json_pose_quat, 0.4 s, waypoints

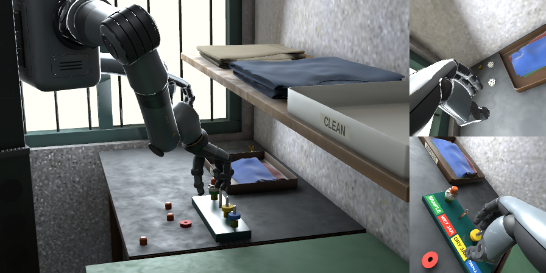R 336 -304 105, 0 0 -100, 99 15 0, 46, tips 17 15 124, 26 78 125, 6 78 124, -13 40 66. L 532 211 190, 4 -1 -100, -100 8 -4, 35, tips 17 -21 124, 26 -72 125, 6 -73 124, -15 -73 121. Base. Camera -443 -1588 633, 49 83 -26, 86 -51 -1
{"right": {"position": [0.336, -0.304, 0.105], "rotation": [0.002, 0.652, 0.759, -0.002], "gripper": 0.046, "thumb": [0.017, 0.015, 0.124], "index": [0.026, 0.078, 0.125], "middle": [0.006, 0.078, 0.124], "ring": [-0.013, 0.040, 0.066]}, "left": {"position": [0.532, 0.211, 0.190], "rotation": [0.013, -0.678, 0.734, -0.018], "gripper": 0.035, "thumb": [0.017, -0.021, 0.124], "index": [0.026, -0.072, 0.125], "middle": [0.006, -0.073, 0.124], "ring": [-0.015, -0.073, 0.121]}, "base": [0.000, 0.000, 0.000]}

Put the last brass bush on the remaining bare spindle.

{"right": {"position": [0.301, -0.289, 0.095], "rotation": [0.003, 0.573, 0.820, 0.000], "gripper": 0.047, "thumb": [0.017, 0.014, 0.124], "index": [0.026, 0.077, 0.125], "ring": [-0.013, 0.041, 0.066]}, "left": {"middle": [0.006, -0.072, 0.124]}}
